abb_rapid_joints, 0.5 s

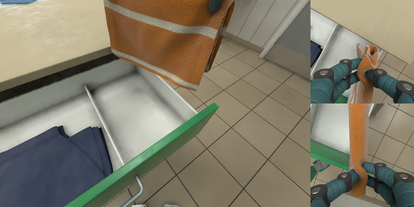R joints 116 49 -109 101 110 -63 94, 449 -108 358, 2 0 -100, 88 -48 2, 1, tips 0 -12 144, 12 7 145, -12 7 146. L joints 104 37 -94 70 -81 79 24, 568 110 357, 9 13 -99, 88 -48 2, 1, tips 0 12 145, 12 -6 147, -12 -7 147. Torso joints 485. Base. Head 0 54. Camera 181 0 423, 58 0 -81, 0 -100 0
T_ROB_R: MoveAbsJ [116.0,49.1,-109.1,101.3,110.5,-62.7,94.3], vmax, fine, tool0;
T_ROB_R: g_MoveTo 1.5;
T_ROB_R: Set_thumb [0.0,-11.7,144.4];
T_ROB_R: Set_index [11.5,6.7,144.9];
T_ROB_R: Set_middle [-11.5,6.9,146.1];
T_ROB_L: MoveAbsJ [103.9,36.6,-94.3,69.6,-81.4,79.4,24.0], vmax, fine, tool0;
T_ROB_L: g_MoveTo 1.4;
T_ROB_L: Set_thumb [0.0,11.9,145.5];
T_ROB_L: Set_index [11.5,-6.0,147.0];
T_ROB_L: Set_middle [-11.5,-7.1,146.7];
Set_torso [485.4];
Set_base [0.0,0.0,0.0];
Set_head [0.0,54.3];

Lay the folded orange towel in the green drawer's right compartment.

T_ROB_R: MoveAbsJ [117.2,47.5,-111.7,105.8,110.3,-58.5,109.9], vmax, fine, tool0;
T_ROB_R: g_MoveTo 0.0;
T_ROB_R: Set_thumb [0.0,9.9,132.4];
T_ROB_R: Set_index [11.5,-7.7,137.9];
T_ROB_R: Set_middle [-11.5,-10.0,137.5];
T_ROB_L: MoveAbsJ [103.5,31.3,-95.8,66.1,-85.8,77.5,15.2], vmax, fine, tool0;
T_ROB_L: g_MoveTo 0.0;
T_ROB_L: Set_thumb [0.0,-12.8,131.5];
T_ROB_L: Set_index [11.5,14.5,136.5];
T_ROB_L: Set_middle [-11.5,11.8,136.6];
Set_base [-0.1,0.0,0.0];
Set_head [0.0,54.1];
